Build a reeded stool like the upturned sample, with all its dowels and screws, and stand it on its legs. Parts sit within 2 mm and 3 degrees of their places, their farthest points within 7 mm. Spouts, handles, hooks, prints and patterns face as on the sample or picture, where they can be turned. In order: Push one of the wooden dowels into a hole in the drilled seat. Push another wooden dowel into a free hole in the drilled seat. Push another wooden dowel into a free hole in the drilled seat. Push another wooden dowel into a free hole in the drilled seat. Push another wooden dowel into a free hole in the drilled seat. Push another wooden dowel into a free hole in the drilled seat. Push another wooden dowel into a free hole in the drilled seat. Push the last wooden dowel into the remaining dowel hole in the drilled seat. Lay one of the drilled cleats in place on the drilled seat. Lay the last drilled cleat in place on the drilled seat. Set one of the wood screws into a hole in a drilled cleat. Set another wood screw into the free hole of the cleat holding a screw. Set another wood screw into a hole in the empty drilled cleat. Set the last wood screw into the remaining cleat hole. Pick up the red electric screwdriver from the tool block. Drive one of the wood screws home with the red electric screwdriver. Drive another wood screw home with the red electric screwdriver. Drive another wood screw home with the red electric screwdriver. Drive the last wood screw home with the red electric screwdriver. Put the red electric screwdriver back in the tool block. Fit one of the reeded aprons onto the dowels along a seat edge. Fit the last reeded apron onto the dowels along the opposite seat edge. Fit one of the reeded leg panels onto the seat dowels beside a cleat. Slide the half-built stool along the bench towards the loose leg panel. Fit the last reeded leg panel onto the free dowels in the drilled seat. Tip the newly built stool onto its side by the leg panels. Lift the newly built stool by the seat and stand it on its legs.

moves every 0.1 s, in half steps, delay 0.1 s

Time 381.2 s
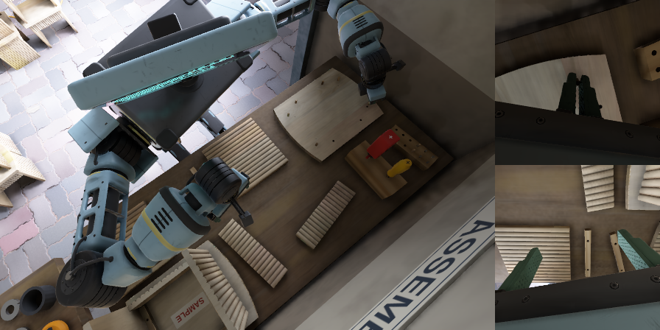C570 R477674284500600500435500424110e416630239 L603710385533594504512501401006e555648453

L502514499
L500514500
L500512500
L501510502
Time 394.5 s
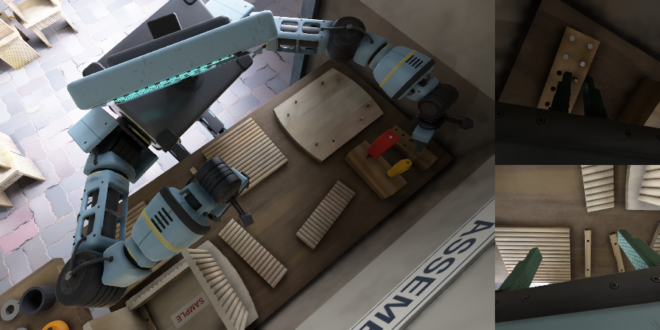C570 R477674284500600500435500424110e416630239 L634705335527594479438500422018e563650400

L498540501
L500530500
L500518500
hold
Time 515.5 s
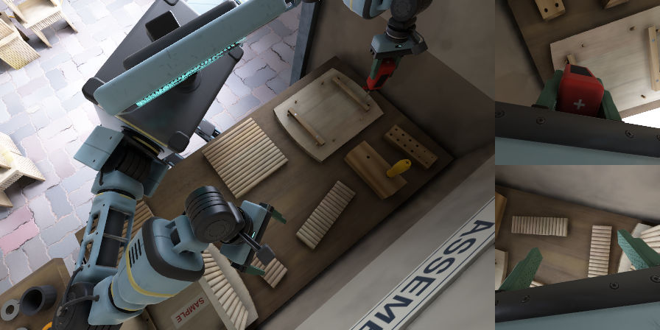C570 R504650254548585479456503410110e418630225 L596672384502598478400500490042e543637450

L495432465499490498500e504462471
L491428443499484498500e510460451
L493438424500480500500e513464435
L495448413498478501500e511462426
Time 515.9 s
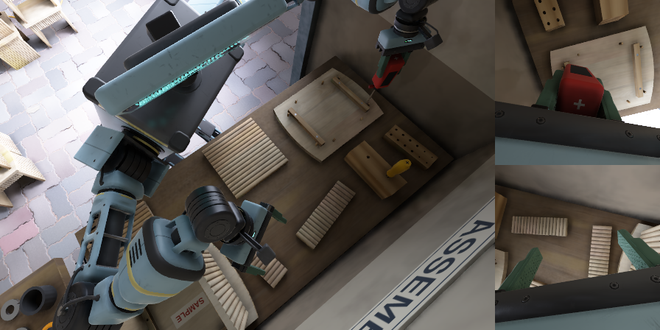C570 R504650254548585479456503410110e418630225 L594658372505597478402500479042e544629440

L493458407498478501500
L491470404500476500500
L491484401500474500500
L493500400498474501500
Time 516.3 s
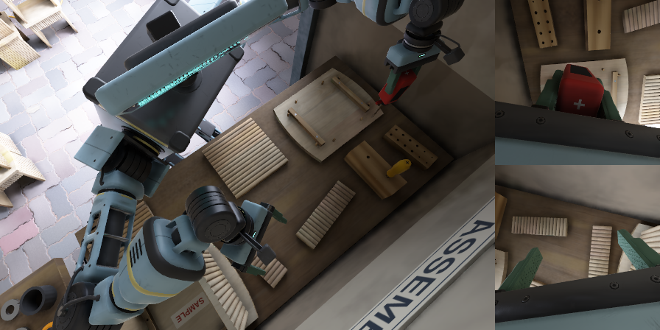C570 R504650254548585479456503410110e418630225 L593652351509598480408500462042e545624422

L491514401498476501500
L493524410500478500500e495498423
L494528421500480500500e492500433
L495524440500484500500
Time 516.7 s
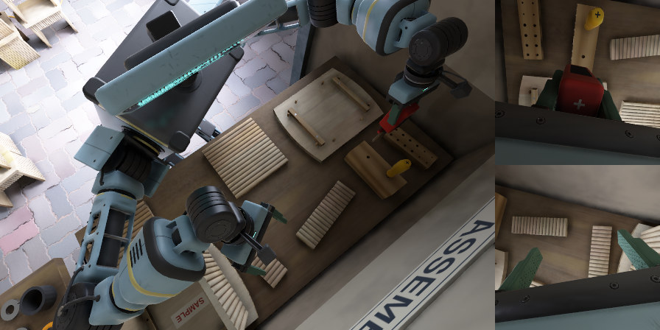C570 R504650254548585479456503410110e418630225 L591656332512597481416500446042e544624405

L496520459500490500500
L498508480
L499502496
hold
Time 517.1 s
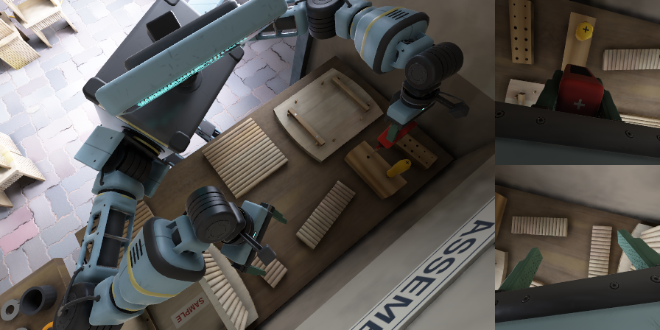C570 R504650254548585479456503410110e418630225 L591659326513597482418500442042e544625400

hold
L497510500500498500500
L497520500
L497522500
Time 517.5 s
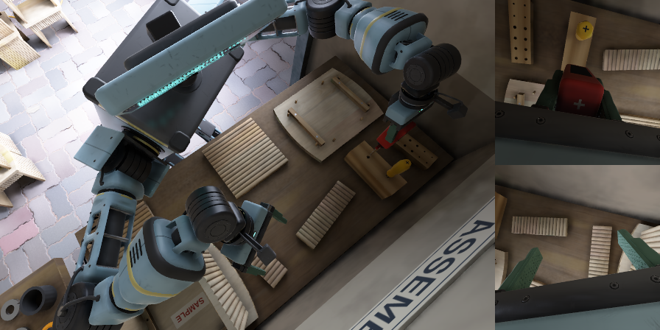C570 R504650254548585479456503410110e418630225 L590662326513597482419500442042e544626401

L500516500
L500514500
L500512500
L498506501
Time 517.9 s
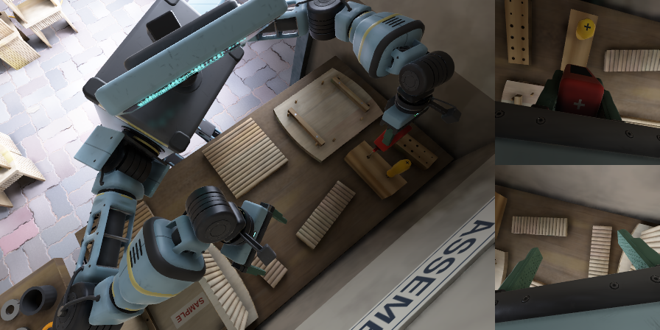C570 R504650254548585479456503410110e418630225 L590665326513597482419500442042e545628401

hold
L500498500
hold
L500502500
L498520501
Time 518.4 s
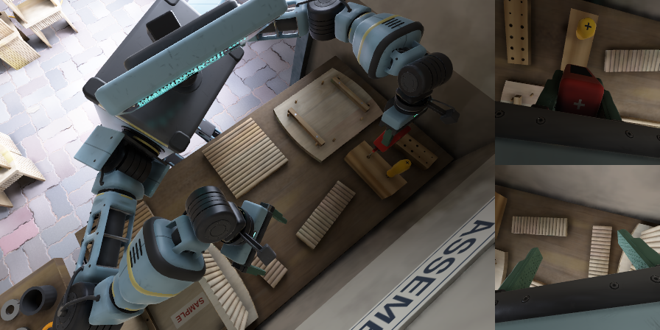C570 R504650254548585479456503410110e418630225 L590666326513597482419500442042e545628401

L498540501
L500550500e507518507
L500550500
L497538500
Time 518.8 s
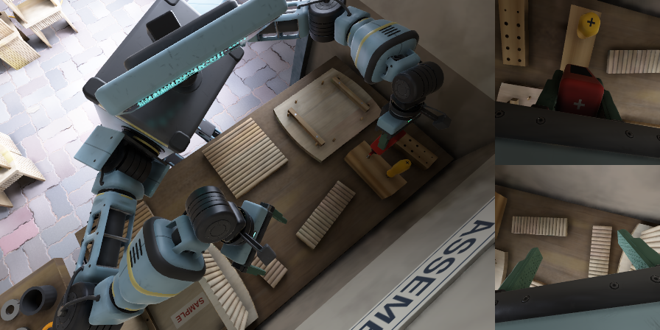C570 R504650254548585479456503410110e418630225 L590675326513598482419500442042e547632404

L498526501500500500524
L500510500
hold
hold
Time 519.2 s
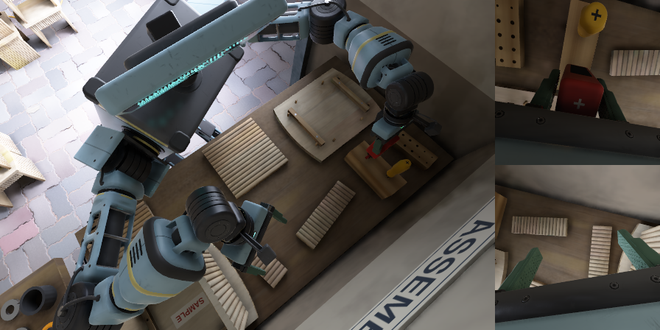C570 R504650254548585479456503410110e418630225 L590679326513597482419500442064e547634404

hold
hold
L500480500
L500458500
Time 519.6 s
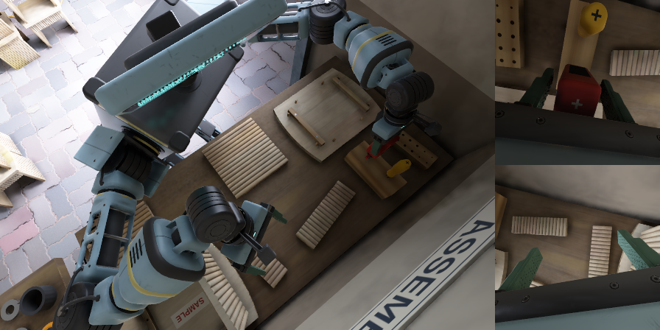C570 R504650254548585479456503410110e418630225 L590679326513598482419500442066e547634404

L499440498
L498436501
L498444501
L500460500
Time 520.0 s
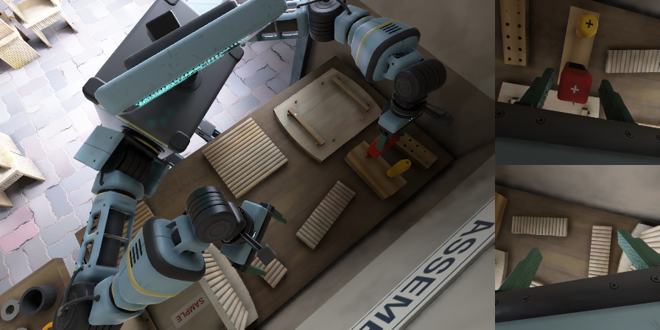C570 R504650254548585479456503410110e418630225 L590666326513597482419500442066e545628402

L502480499
Le496488498
L500500500
hold
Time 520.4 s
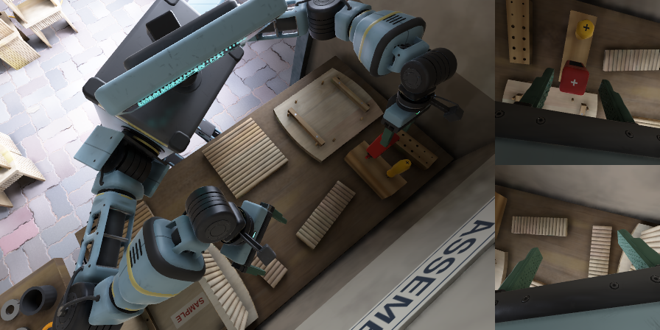C570 R504650254548585479456503410110e418630225 L590663326513597482419500442066e544626401

L500500500 B500500501
B499501510
B497504526
B494506543
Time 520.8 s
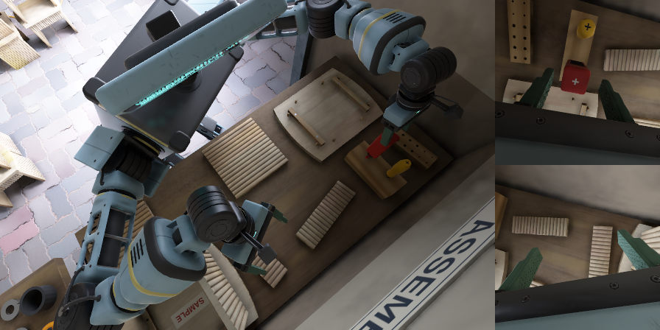C570 R506650255549585480458503409110e423630226 L591663329513598482420500440066e543626406

B493507555
B492508562
B492508562
B493507555
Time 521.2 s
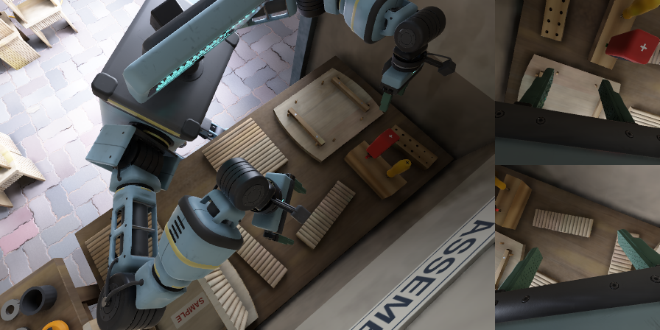C570 R523650276551585488474503404110e447630233 L594663363516597485431500427066e533626432

B495505542
B497503525
hold
hold
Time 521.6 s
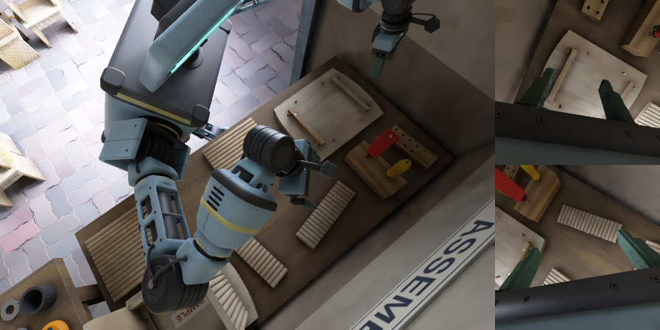C570 R531650291552585494484503401110e458630238 L593662386518597486439500420066e527626443

hold
hold
hold
hold
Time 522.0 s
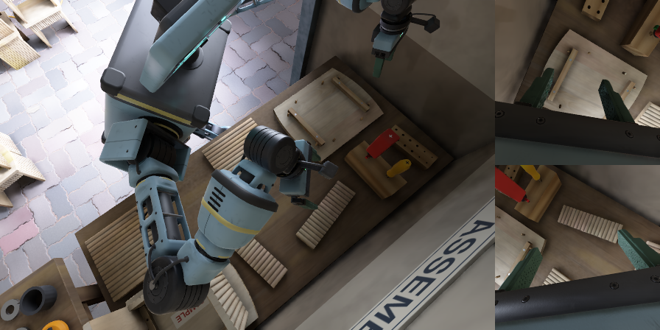C570 R531650290552585494484503401110e457630238 L593663384518597486439500421066e527626443

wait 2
R501500502
R500500507503498500500
R502500516507498500500
R504500527510496500500
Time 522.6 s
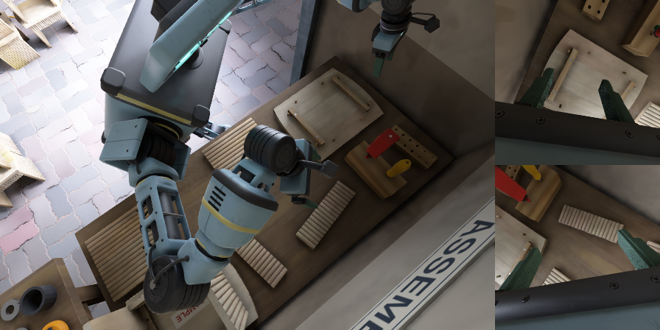C570 R531650291552585496485504401110e458630238 L593662385518597486439500421066e527626443

R505500538514494502500e508494504
R503498547518494502500e506490505
R505494555523494501500e509492506
R503492564527492503500e513492508
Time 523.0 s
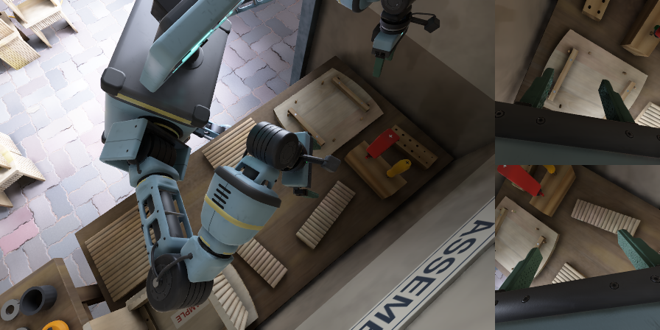C570 R532650300552585508488516402110e460628239 L593662385518597487439500421066e527626443

R502490572532492504500e512488511
R500486580535492505500e515490511
R496480588539492507500e519492513
R493474595543494509500e520490515
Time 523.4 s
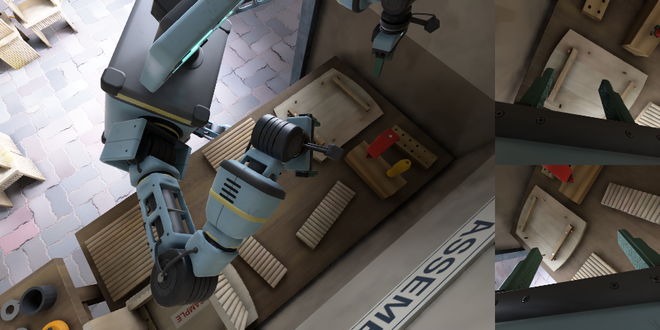C570 R533647317548582531493539408110e464626242 L593662385518597487439500421066e527626443

R493468598545494512500e521488517
R491458599549494514500e523486518
R490450600553498516500e521484519
R491442599555500520500e523484523
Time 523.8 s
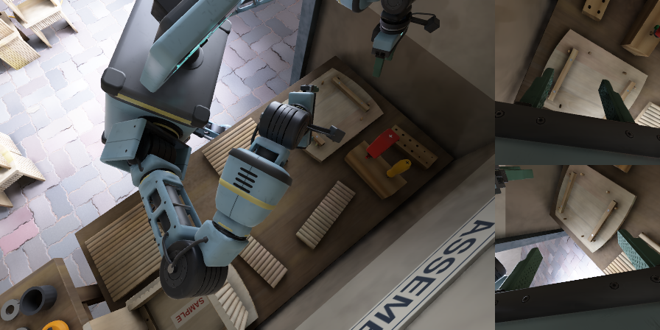C570 R531639338539570560491568427110e469623246 L593662385518597486439500421066e527626443

R492434596558500523500e523486523
R494424592560502526500e524486524
R499418586561506531500e526486526
R505412577562508532500e524484527
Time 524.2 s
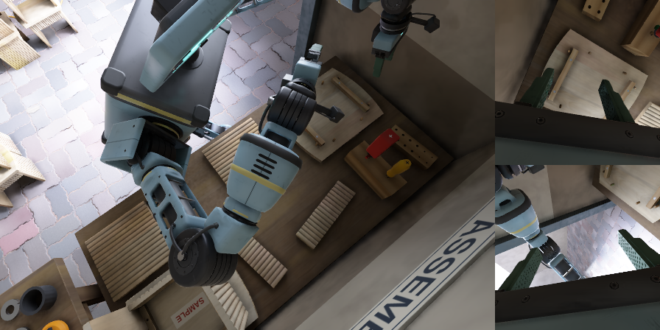C570 R530624359530544585476589462110e474619251 L593662385518597487439500421066e527626443

R514410568561510535500e523482530
R524410559561514538500e525484532
R533412547560516541500e523484533
R543416536562518542500e521482534
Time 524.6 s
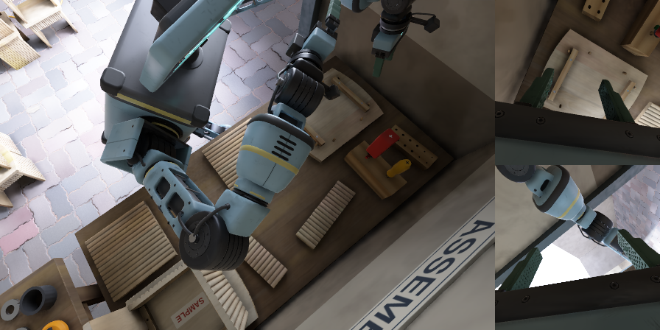C570 R534604373531510595449586507110e479615258 L593663385518597487439500421066e527626443

R554424525560522543500
R562434515558524545500
R569446505557526546500
R575462496555528547500e521488537
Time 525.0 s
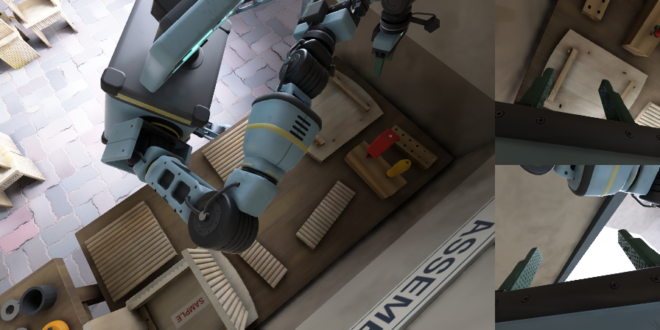C570 R546588378548482586431552550110e483610266 L593662385518597487439500421066e527626443

R575476489553532544500
R575492479548534544500
R572504474545536544500
R566518468544538542500
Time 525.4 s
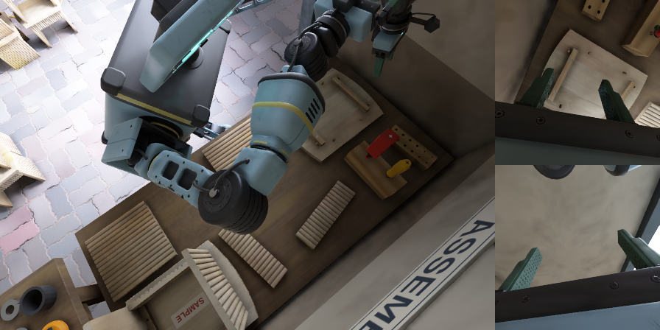C570 R563584375573473562436503577110e487607275 L593663385518597487439500421066e527626443

R559532466540538540500e513486540
R551542462536540538500e509484540
R540548460533542536500e509486540
R530554459530542535500e508488539
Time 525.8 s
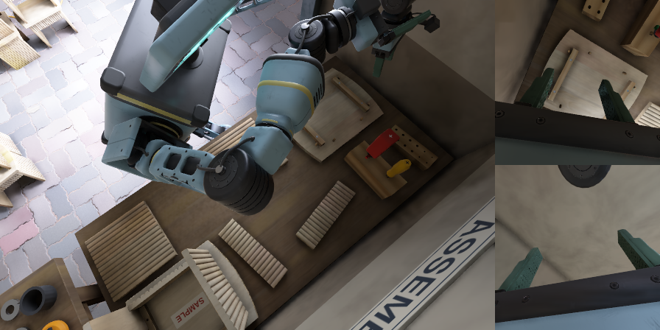C570 R575592367594484530466463586110e490605283 L593663385518597487439500421066e527626443

R520554459526540533500e506486537
R511558460521540529500e505488535
R501556460518540526500e505490535
R492554464516538526500e506494533
